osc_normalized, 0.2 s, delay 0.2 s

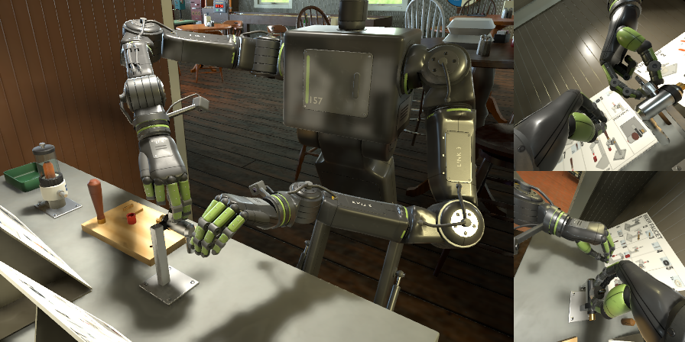R 511 -133 1013, 0 -1 -100, 55 84 -1, 21, tips 14 31 124, 25 66 125, 7 69 125, -10 41 57, -21 41 52. L 564 -33 1000, 81 -28 -51, -48 17 -86, 0, tips 15 -41 124, 21 -51 125, 4 -50 125, -12 -51 122, -28 -53 109. Base. Camera 979 357 1393, -76 -50 -42, -54 84 -2

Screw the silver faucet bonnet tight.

[-0.003, 0.014, -0.001, 0.003, 0.000, -0.409, 0.87, 0.000, 0.000, 0.000, 0.000, 0.000, 0.000, 0.000, 0.000, 0.000, 0.000, 0.000, 0.000, 0.000, 0.000, 0.000, 0.002, 0.002, -0.001, 0.000, 0.000, 0.000, 1.00, 0.000, 0.000, 0.000, 0.000, 0.000, 0.000, 0.000, 0.000, 0.000, 0.000, 0.000, 0.000, 0.000, 0.000, 0.000, 0.000, 0.000, 0.000]
